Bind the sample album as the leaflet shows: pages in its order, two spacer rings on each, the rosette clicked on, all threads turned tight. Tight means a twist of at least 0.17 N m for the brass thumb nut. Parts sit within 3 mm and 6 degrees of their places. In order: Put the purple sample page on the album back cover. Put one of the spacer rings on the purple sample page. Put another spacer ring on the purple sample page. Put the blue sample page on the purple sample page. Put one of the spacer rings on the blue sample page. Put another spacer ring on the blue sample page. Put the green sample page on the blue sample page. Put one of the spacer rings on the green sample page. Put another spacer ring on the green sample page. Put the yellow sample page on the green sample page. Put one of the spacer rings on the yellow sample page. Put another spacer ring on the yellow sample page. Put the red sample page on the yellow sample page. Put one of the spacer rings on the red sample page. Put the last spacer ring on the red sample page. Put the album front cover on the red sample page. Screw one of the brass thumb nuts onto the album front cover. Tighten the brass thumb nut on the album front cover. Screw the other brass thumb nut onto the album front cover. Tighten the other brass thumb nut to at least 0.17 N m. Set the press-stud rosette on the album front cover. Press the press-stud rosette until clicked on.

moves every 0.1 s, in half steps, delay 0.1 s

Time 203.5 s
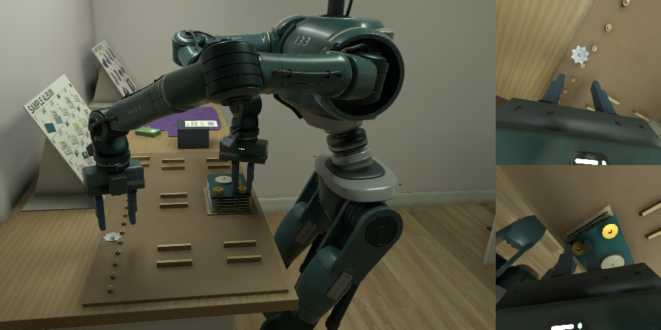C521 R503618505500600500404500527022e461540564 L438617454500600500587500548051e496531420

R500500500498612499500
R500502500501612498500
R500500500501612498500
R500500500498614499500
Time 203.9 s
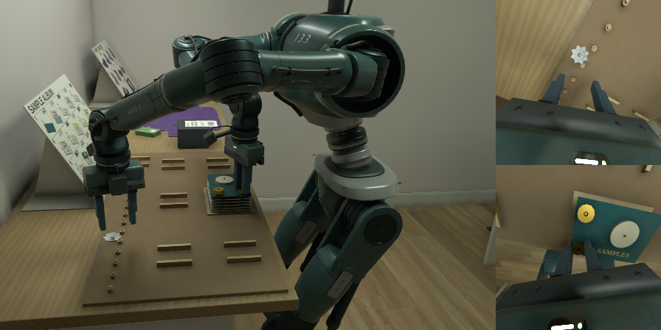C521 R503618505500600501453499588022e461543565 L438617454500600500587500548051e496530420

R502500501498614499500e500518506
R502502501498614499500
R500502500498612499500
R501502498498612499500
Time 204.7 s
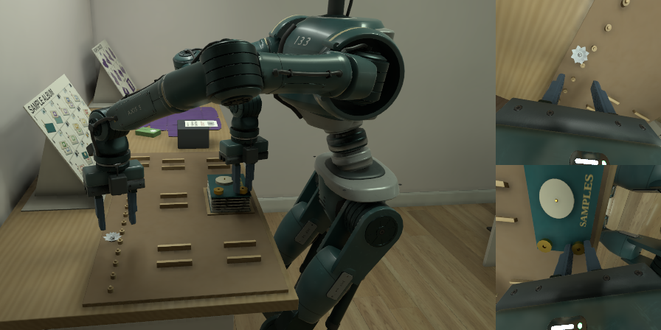C521 R503618505500600500592500539022e462553568 L438617454500600500587500548051e496531420

R498502499500612500500
R498502499500614500500
R497502501500614500500
R497502501500614500500
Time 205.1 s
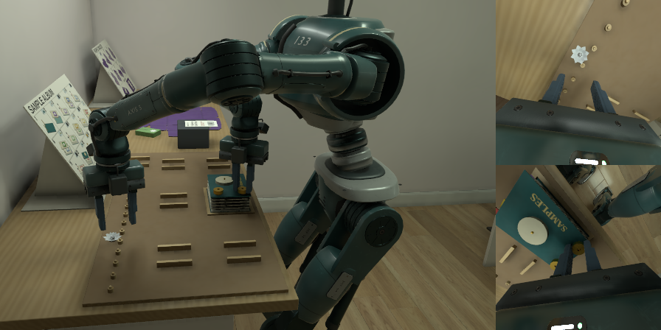C521 R503618505500600500591500459022e463559569 L438617454500600500587500548051e496531420

R499502502500614500500
R497504501500614500500
R497504501502614501500
R497504503502606501500
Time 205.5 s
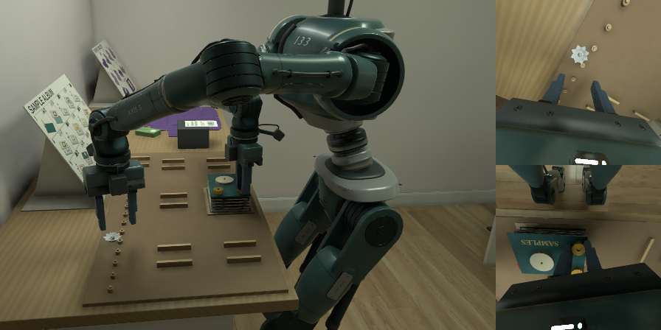C521 R503618504500600499533499406024e465566570 L438617454500600500587500548051e496531420

R499502504502588501500
R499502504502554501500
hold
R499502502500504500500
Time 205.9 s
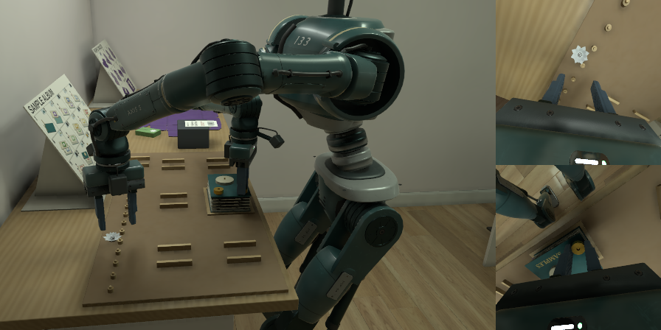C521 R503618505500600500482500402023e467571571 L438617454500600500587500548051e496531420

hold
R499502502500506500500
R499502502500544500500
R499502502500576500500
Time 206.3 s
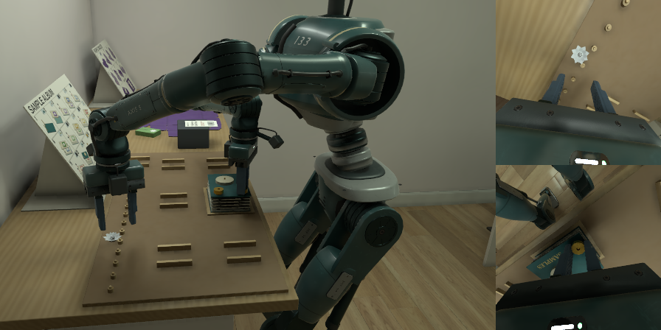C521 R503618505500600500477500403023e467571571 L438617454500600500587500548051e496531420

R499502504502562501500
R501502504502528501500
R501502503
hold
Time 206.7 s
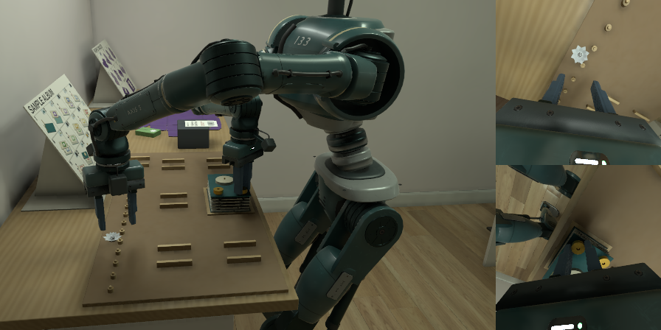C521 R503618505500600500445500416024e469575572 L438617454500600500587500548051e496531420

R501502503501502498514
hold
R501502503500500500500
R500500500
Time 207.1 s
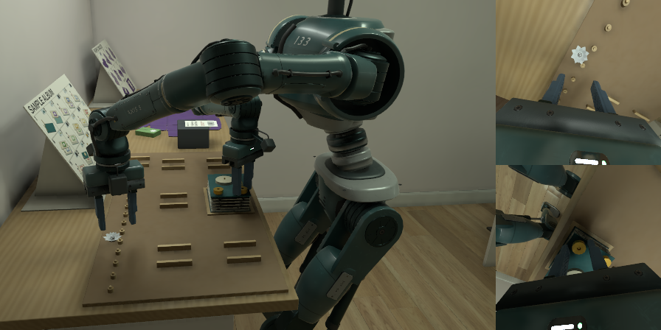C521 R503618505500600500444500417038e469575572 L438617454500600500587500548051e496531420

hold
hold
hold
R499480504
R493460513500500500503e487476506
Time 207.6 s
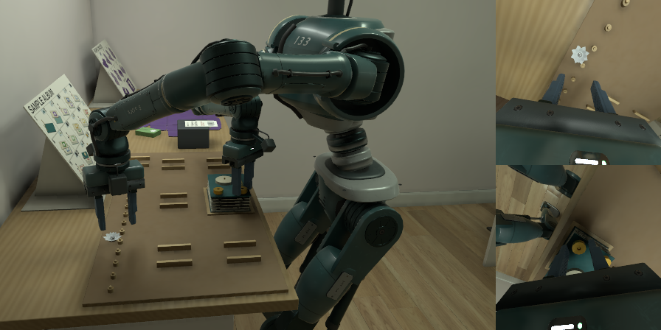C521 R503618505500600500445500417038e469575572 L438617454500600500587500548051e496531420

R477456541e480466539
R459466568e472448577
R449478590e481450608
R447488596e497462620
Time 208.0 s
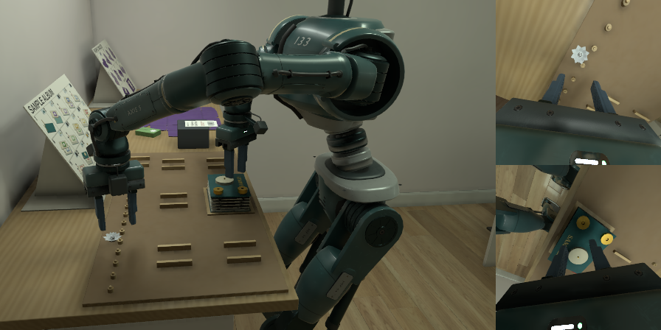C521 R495609518500600500445500417041e464565586 L438617454500600500587500548051e496531420

R446496597e515476624
R443496599
R443496599
R443496599 L499502504
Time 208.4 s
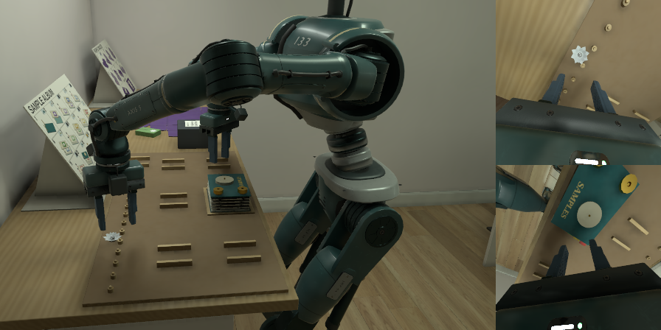C521 R485609536500600500445500417041e468561607 L438617454500600500587500548051e497531420

R443496599 L486518521
R443496601 L472536537
R444498597 L471542539
R449498590 L478538531e476522536
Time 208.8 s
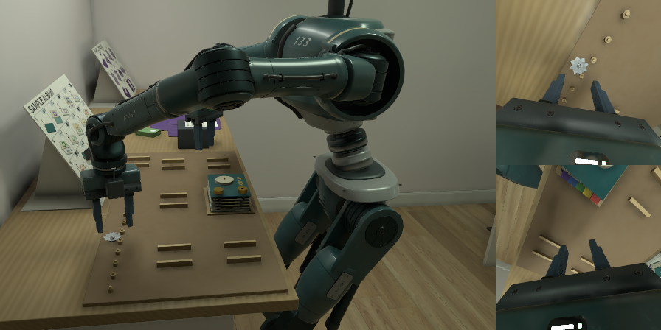C521 R473608557501600500445500417041e479555630 L434622459501600500588499548051e493534424

R462496569 L488522515
R474498548 L496508505
R486500522
R495500507
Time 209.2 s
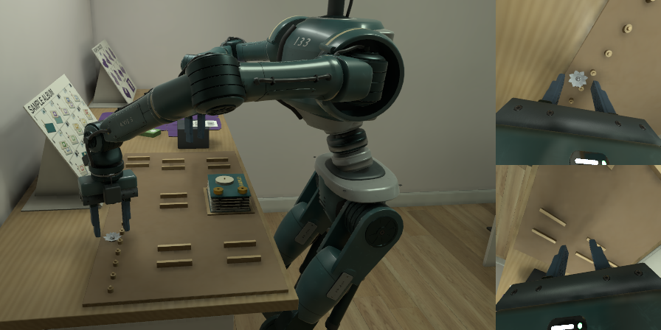C521 R465607570501600500445500417041e490551641 L432626462500600500587500548051e490537429

hold
hold
L500512500
L500522500
L500522500
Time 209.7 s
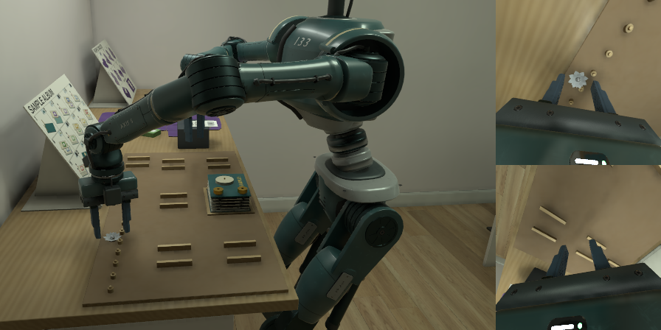C521 R465607570500600500445500417041e490551641 L432628462500600500588500548051e490538429

L498512499499498502484
L500506500
L500502500500500500500
hold
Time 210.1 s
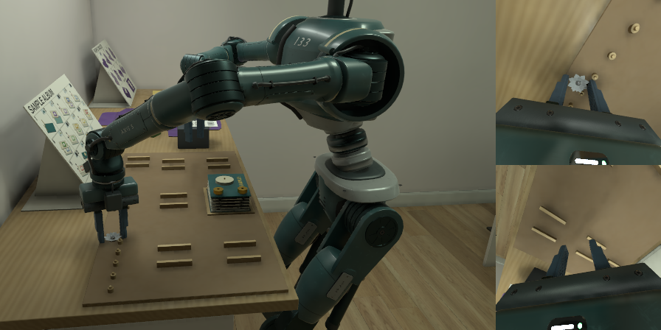C521 R465607570500600500445500417041e490551641 L432630462500600500587501549037e489539429

hold
hold
L501478498500498500500
L503456503500494500500
L518446521500486500500
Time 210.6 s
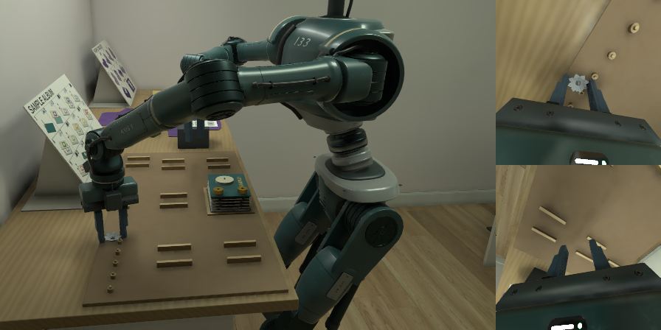C521 R465607570500600500445500417041e490551641 L432629462500600500587500549036e490539429

L536452543500478500500e506454496
L552462561500472500500e504454501
L562474575501470498500e499462510
L568486582501470498500e493472519
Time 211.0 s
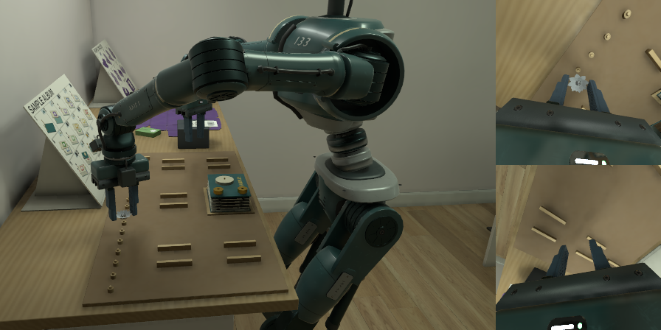C521 R465607570500600500445500417041e490551641 L439619470499600500579501561036e491530428

L568490584501472498500e491472524
L570490583501472498500
L568488582500470500500
L568490582502470501500
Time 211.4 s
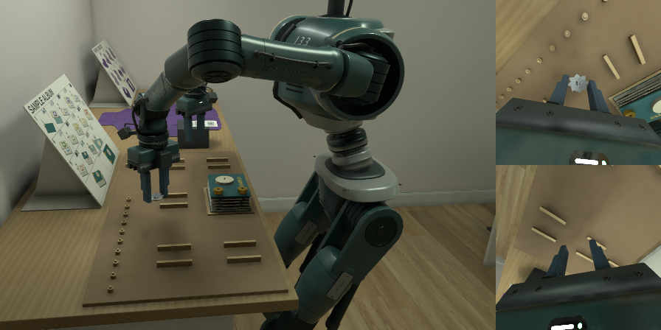C521 R465607570501600500445500417041e490551641 L453616487500600500564500577036e489524433

L568490584503472499500e484478552
L568490582501472498500e483480560
L568492582501470498500e483484564
L567494579501470498500e484492562
